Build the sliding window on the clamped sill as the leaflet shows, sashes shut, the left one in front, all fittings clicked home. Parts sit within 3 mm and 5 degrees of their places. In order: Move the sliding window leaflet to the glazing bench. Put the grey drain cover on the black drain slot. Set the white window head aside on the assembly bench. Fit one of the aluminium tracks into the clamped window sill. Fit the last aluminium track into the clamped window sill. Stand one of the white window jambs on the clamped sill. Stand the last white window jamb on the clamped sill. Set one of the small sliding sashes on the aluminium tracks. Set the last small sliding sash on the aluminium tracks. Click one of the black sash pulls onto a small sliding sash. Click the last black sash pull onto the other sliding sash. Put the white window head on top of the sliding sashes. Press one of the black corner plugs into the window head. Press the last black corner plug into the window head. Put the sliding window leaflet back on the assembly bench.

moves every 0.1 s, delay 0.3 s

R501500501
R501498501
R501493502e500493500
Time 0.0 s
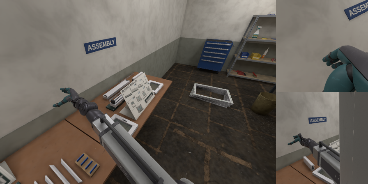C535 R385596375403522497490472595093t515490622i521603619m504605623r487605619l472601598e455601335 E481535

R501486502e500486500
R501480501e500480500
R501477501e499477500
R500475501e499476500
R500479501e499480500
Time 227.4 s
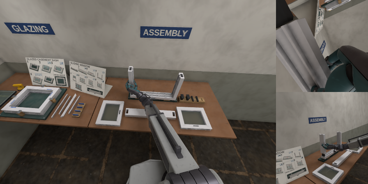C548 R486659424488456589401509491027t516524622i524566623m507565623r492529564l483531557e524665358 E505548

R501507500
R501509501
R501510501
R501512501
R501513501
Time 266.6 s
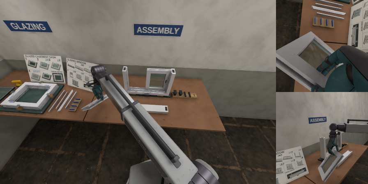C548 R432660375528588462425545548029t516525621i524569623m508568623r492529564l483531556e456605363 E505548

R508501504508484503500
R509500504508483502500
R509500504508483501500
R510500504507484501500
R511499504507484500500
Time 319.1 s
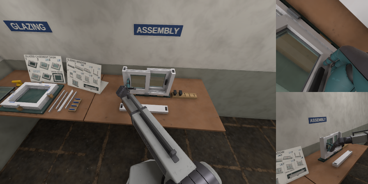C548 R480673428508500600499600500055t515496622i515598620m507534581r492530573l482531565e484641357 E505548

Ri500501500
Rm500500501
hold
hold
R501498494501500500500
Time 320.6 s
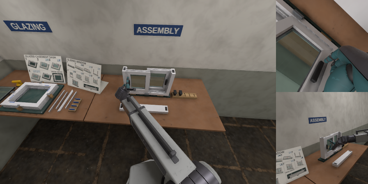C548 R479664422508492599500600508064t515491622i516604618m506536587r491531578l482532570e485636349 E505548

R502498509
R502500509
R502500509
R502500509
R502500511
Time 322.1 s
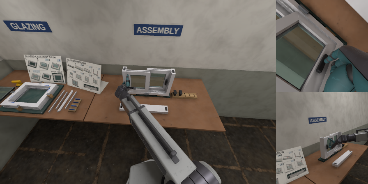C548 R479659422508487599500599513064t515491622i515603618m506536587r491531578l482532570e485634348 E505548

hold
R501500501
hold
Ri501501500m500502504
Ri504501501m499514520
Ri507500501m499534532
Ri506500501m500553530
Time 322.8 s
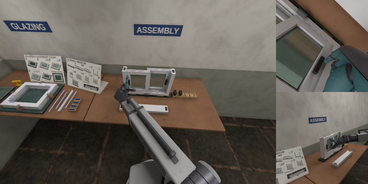C548 R479659418508487599500599513064t515491622i515603618m506536587r491531578l482532570e485634344 E505548

Ri504500500m501550516
Ri502500500m501537504
hold
hold
R503501496500501503500t500502500i500499500m500498499
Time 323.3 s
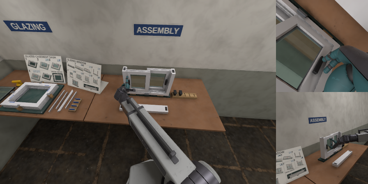C548 R479659418508487599500599513090t515491622i523604619m505587623r491531578l482532570e485634344 E505548

R505503492499503506500t500505500i500496501m500496500
R507506491498506509500t500512502i500495502m500495501r500500498l501500500
R509508493497508513500t500501500i500501500m500499500r500500499l500500501
R511508495497508515500t500499500i500499501
R512509496497509515500t500511500i500497501m500494500r500499498l500500499
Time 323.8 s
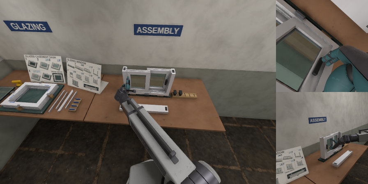C548 R480659416510487599496599513093t515493622i524602619m506602623r491531578l482532570e486634343 E505548

R511509497497510516500t500499499i500499500m501500500r501500500l500501501
R511509497497510516500t500497499i500499500r501500500
R510509497497510516500i500501500m500503500r500500501
R510509497497510515500
R510509498497510515500
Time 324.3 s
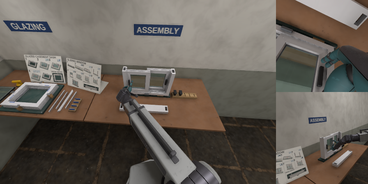C548 R486664412529498596471595511080t515502623i524599621m506597623r491531577l482532569e489634342 E505548

R509509498497510516500
R508509498497510516500r500500499
R508509498496510515500
R508508498496511515500
R507508498497511515500
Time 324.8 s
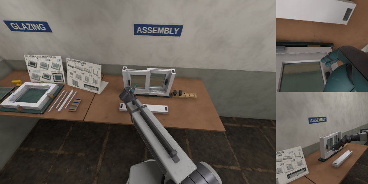C548 R491670410545514588446583514089t515495622i524599620m506600623r491531579l481533571e493634343 E505548

R506508497497511515500
R506507497497511515500
R506507498497511515500
R506507499497511514500
R505507498497511514500
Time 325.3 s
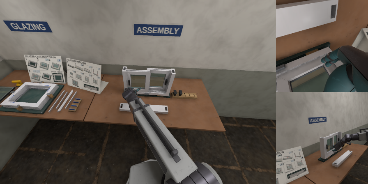C548 R495675408555534576428566523090t515495622i524599620m506600623r491531578l481533571e497634344 E505548

R504506498497511515500
R504505498498512515500
R504505498498512514500
R504505498497511514500
R503505499497511514500
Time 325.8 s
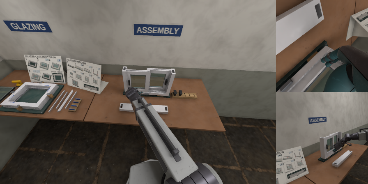C548 R497680406558554561419546537090t515495622i524599620m506600623r491531578l481533571e501634346 E505548

R503504499497512514500
R503504499498512514500
R503504499498512514500
R503503499498512514500
R503503500498512514500
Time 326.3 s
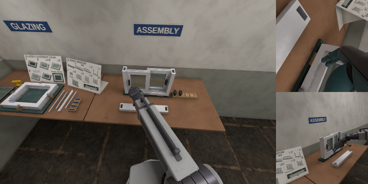C548 R499683404553572545420526554090t515495622i524599620m506600623r491531578l481533571e505634347 E505548

R504503500498512514500
R505502500498513514500
R505502499498514513500
R507503498498514512500
R508505498498514511500
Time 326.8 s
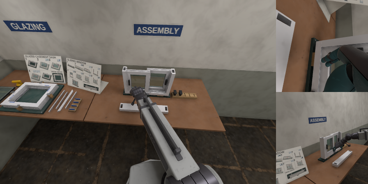C548 R499686403540586531430507571090t515495622i524599620m506600623r491531578l481533571e509635347 E505548

R510506496497515510500
R512507494496515509500
R514508493494515509500
R514509492493515508500
R513510491493515507500
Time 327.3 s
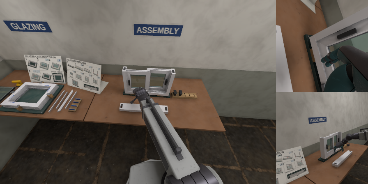C548 R502688401526595517452497588090t515495622i524599620m506600623r491531578l481533571e513636346 E505548

R512510491492515507500
R512510491492516507500
R512510491492516507500
R511511491493514507500
R510513491493513506500
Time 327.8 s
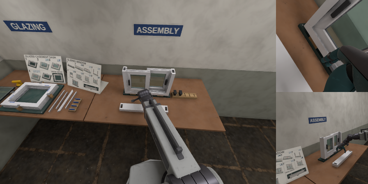C548 R509694395513599499480504598090t515495622i524599620m506600623r491531578l481533571e518638346 E505548

R508514493494510504500
R505513497497506502500
R503508499
hold
hold
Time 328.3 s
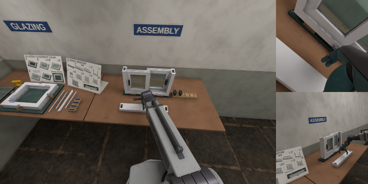C548 R513700389499599484505516599090t515495622i524599620m506600623r491531578l481533571e522641346 E505548

hold
R501505501499500500500
R501511501
R501513501
R501514501
R501514501
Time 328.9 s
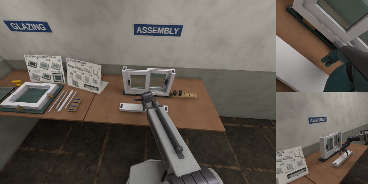C548 R514703389499599483507517598090t515495622i524599620m506600623r491531578l481533571e522643347 E505548

R501514500
R501511501
R501508501
R501504500
hold
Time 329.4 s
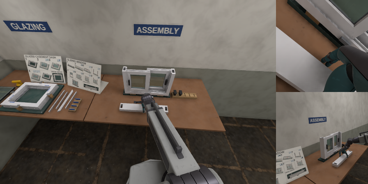C548 R514711389499598483507517598090t515495622i524599620m506600623r491531578l481533571e522650347 E505548

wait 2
Rt500504500i500497501m500497500
Rt500506500i500496501m500496500
Ri500495501m500496500
Rt500505500i500496501m500496500
Rt500505500i500498500m500496499
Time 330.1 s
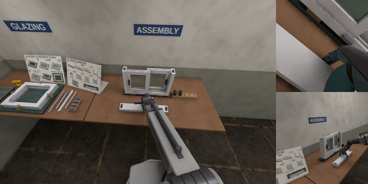C548 R514713389499598483507517598088t515496622i524599621m506599623r491531578l481533571e522651347 E505548

Ri500496501m500496500
Rt500504500i500493501m500495500
Rt500501500i500491501m500495500
Rt500498500i500493500m500495500
Ri500499500m500495500
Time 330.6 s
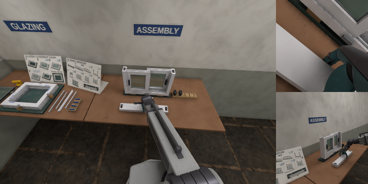C548 R514713389499598483507517598074t515504622i524593622m506593623r491531578l481533571e522651347 E505548

Rm500495500
Rt500501500i500496500m501500500
Rt500510501i500491501m500496500r500500498l501499499
Rt501518499i499488500m500492499r500499496l501499496
Rt501524498i499487500m500489498r500499496l502499496
Ri499487500r500499496l502500496
